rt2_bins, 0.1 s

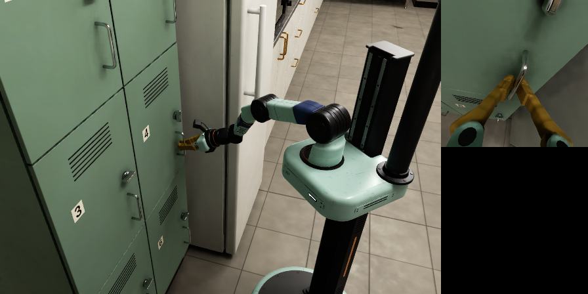R 276 -482 779, 63 -66 -42, -72 -69 0, 4. Camera 676 606 1597, -37 -72 -58, -89 45 0

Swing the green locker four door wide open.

0 123 134 128 128 128 116 237
